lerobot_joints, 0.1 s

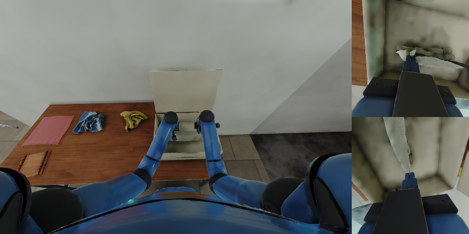R joints -5 8 109 -1 -105 -85, 511 -181 159, 20 0 -98, 98 -1 20, 1. L joints -28 15 99 -5 -103 26, 512 7 159, 21 -1 -98, -1 -100 1, 2. Torso joints 756. Base. Camera 104 -3 874, 60 -2 -80, -4 -100 0
{"right_j1.pos": -5.2, "right_j2.pos": 8.0, "right_j3.pos": 109.1, "right_j4.pos": -1.0, "right_j5.pos": -105.3, "right_j6.pos": -84.9, "right_grip.pos": 1, "left_j1.pos": -28.3, "left_j2.pos": 15.5, "left_j3.pos": 98.8, "left_j4.pos": -5.5, "left_j5.pos": -103.3, "left_j6.pos": 26.2, "left_grip.pos": 2, "t1.pos": 756.4, "forward.pos": 0.0, "left.pos": 0.0, "turn_left.pos": 0.0}

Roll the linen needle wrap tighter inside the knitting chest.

{"right_j1.pos": -5.3, "right_j2.pos": 7.3, "right_j3.pos": 109.7, "right_j4.pos": -1.1, "right_j5.pos": -105.5, "right_j6.pos": -85.6, "right_grip.pos": 1, "left_j1.pos": -28.6, "left_j2.pos": 14.9, "left_j3.pos": 99.3, "left_j4.pos": -5.6, "left_j5.pos": -103.6, "left_j6.pos": 25.0, "left_grip.pos": 1, "t1.pos": 756.4, "forward.pos": -0.2, "left.pos": -0.1, "turn_left.pos": 0.0}
